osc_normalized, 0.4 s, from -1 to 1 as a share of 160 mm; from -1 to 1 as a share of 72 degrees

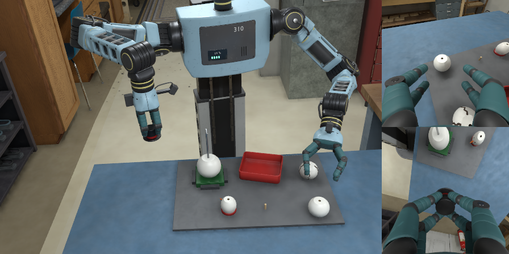R 472 -308 257, 0 0 -100, 99 13 0, 9, tips 19 -13 130, 19 12 130, -19 7 129, -19 -7 129. L 581 160 96, 69 -44 -57, -53 -85 1, 64, tips 19 40 131, 19 -40 131, -19 -40 131, -19 41 132. Camera 1403 -281 863, -83 8 -55, 15 99 -8

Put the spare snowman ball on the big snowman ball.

[-0.005, -0.003, 0.001, 0.000, 0.000, 0.000, 1.00, 0.000, 0.000, 0.000, 0.000, 0.006, 0.000, 0.000, 0.000, 0.000, 0.000, -0.006, 0.000, 0.109, -0.024, -0.042, 0.000, 0.001, 0.009, -0.13, 0.000, 0.000, 0.000, 0.000, 0.000, 0.000, 0.000, 0.000, 0.000, 0.000, 0.000, 0.000]
